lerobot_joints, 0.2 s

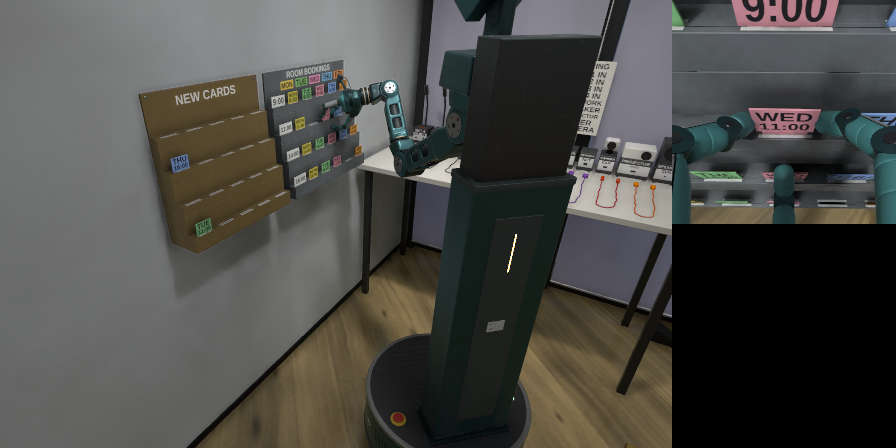R joints -10 50 98 68 -88 104, 629 268 1019, 57 59 -57, 42 -81 -41, 54, tips 0 -36 152, 32 19 152, -29 17 152. Torso joints 480. Base. Camera -862 534 1367, 87 -17 -46, -19 -98 -1
{"j1.pos": -9.6, "j2.pos": 49.6, "j3.pos": 98.0, "j4.pos": 68.2, "j5.pos": -88.3, "j6.pos": 103.5, "grip.pos": 37, "thumb_x.pos": 0.0, "thumb_y.pos": -35.9, "thumb_z.pos": 152.3, "index_x.pos": 32.2, "index_y.pos": 18.6, "index_z.pos": 152.3, "middle_x.pos": -28.7, "middle_y.pos": 16.6, "middle_z.pos": 152.0, "t1.pos": 479.7, "forward.pos": 0.0, "left.pos": 0.0, "turn_left.pos": 0.0}

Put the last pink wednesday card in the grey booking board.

{"j1.pos": -9.6, "j2.pos": 49.0, "j3.pos": 97.9, "j4.pos": 68.2, "j5.pos": -88.0, "j6.pos": 103.0, "grip.pos": 27, "thumb_x.pos": 0.0, "thumb_y.pos": -33.4, "thumb_z.pos": 151.6, "index_x.pos": 28.7, "index_y.pos": 16.9, "index_z.pos": 151.5, "middle_x.pos": -29.5, "middle_y.pos": 17.2, "middle_z.pos": 151.2, "t1.pos": 479.7, "forward.pos": 0.0, "left.pos": 0.0, "turn_left.pos": 0.0}
